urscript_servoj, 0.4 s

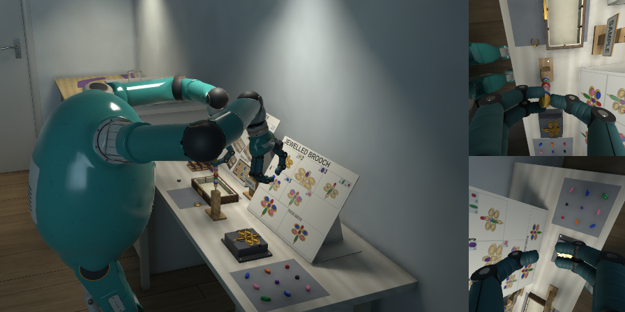R joints 83 95 -60 125 -90 83 34, 420 -336 269, 32 -7 -94, -90 -32 -29, 22, tips 0 -20 130, 12 19 131, -12 19 130. L joints 93 36 -67 106 -88 95 82, 378 7 192, -1 0 -100, 99 -12 -1, 3, tips 0 11 129, 12 -11 130, -12 -8 130. Torso joints 483. Base. Camera -249 -1582 846, 38 86 -34, 92 -39 2
servoj([1.4539, 1.6560, -1.0550, 2.1762, -1.5707, 1.4454, 0.5921]) # right
rq_move(211) # right
set_thumb([0.000, -0.020, 0.130]) # right
set_index([0.012, 0.019, 0.131]) # right
set_middle([-0.012, 0.019, 0.130]) # right
servoj([1.6195, 0.6264, -1.1704, 1.8471, -1.5316, 1.6545, 1.4316]) # left
rq_move(248) # left
set_thumb([0.000, 0.011, 0.129]) # left
set_index([0.012, -0.011, 0.130]) # left
set_middle([-0.012, -0.008, 0.130]) # left
set_torso([0.483])
set_base([0.000, 0.000, 0.0000])

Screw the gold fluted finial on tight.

set_index([0.012, 0.019, 0.130]) # right
servoj([1.6126, 0.6222, -1.1605, 1.8497, -1.5385, 1.6643, 0.5776]) # left
rq_move(255) # left
set_thumb([0.000, 0.004, 0.125]) # left
set_index([0.012, -0.003, 0.127]) # left
set_middle([-0.012, -0.003, 0.127]) # left
